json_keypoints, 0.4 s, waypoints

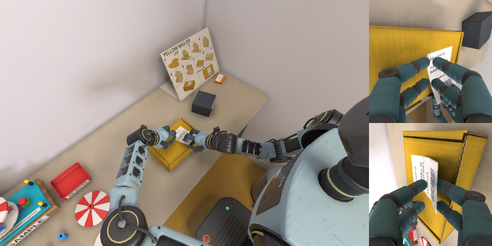R 467 -48 886, 74 3 -67, -67 -4 -74, 10, tips 19 -12 131, 19 14 131, -19 15 131, -19 -17 131. L 543 3 888, 2 -67 -74, 1 -74 67, 3, tips 18 10 130, 19 -9 130, -19 -9 130, -19 9 130. Base. Camera 214 301 1595, 38 -46 -80, -75 -67 3
{"right": {"points": [378.1, -52.1, 966.6, 476.8, -47.4, 896.9, 456.8, -48.6, 874.8], "thumb": [18.8, -12.2, 131.4], "index": [18.6, 13.8, 131.4], "middle": [-18.6, 15.5, 131.0], "ring": [-18.6, -16.7, 130.8]}, "left": {"points": [541.0, 83.3, 977.4, 543.4, -5.5, 895.9, 543.1, 11.4, 880.6], "thumb": [18.4, 10.3, 130.4], "index": [18.6, -8.6, 129.8], "middle": [-18.6, -9.1, 129.9], "ring": [-18.6, 9.0, 130.0]}, "base": [0.0, 0.0, 0.000]}

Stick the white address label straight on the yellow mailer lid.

{"right": {"points": [373.8, -53.2, 960.6, 469.2, -48.7, 887.2, 455.8, -49.5, 872.4], "thumb": [18.8, -4.3, 131.4], "index": [18.6, 4.4, 131.4], "middle": [-18.6, 7.6, 131.0], "ring": [-18.6, -10.3, 130.8]}, "left": {"points": [533.1, 94.3, 956.1, 535.7, 5.0, 874.9, 535.1, 24.5, 857.6], "thumb": [18.8, 11.5, 131.1], "index": [18.6, -11.2, 130.6], "middle": [-18.6, -11.4, 130.6], "ring": [-18.6, 11.1, 131.0]}, "base": [0.5, 0.0, 0.000]}
